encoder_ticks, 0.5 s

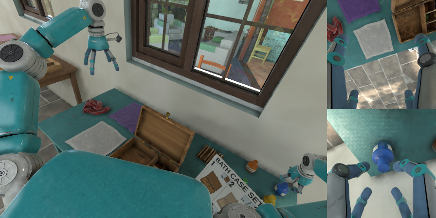R joints 73 95 -103 77 102 -49 -3, 422 -688 118, 19 -18 -96, 98 -1 20, 55, tips 0 -34 123, 34 0 123, 0 34 123, -34 0 123. L joints 121 56 -83 58 -65 115 -57, 499 282 506, 0 0 -100, 0 -100 0, 126, tips 0 73 123, 73 0 123, 0 -73 123, -73 0 123. Torso joints 464. Base. Camera -104 -91 811, 78 10 -61, 20 -97 10
2884,3133,878,2925,3212,1487,2012,55,0,-34,123,34,0,123,0,34,123,-34,0,123,3420,2681,1102,2712,1312,3359,1396,126,0,73,123,73,0,123,0,-73,123,-73,0,123,464,0,0,2048

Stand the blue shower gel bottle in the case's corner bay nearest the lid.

2863,3118,877,2910,3220,1508,2006,55,0,-34,124,35,0,124,0,34,123,-34,0,123,3419,2680,1102,2711,1311,3360,1396,126,0,73,123,73,0,123,0,-73,123,-73,0,123,464,0,0,2048
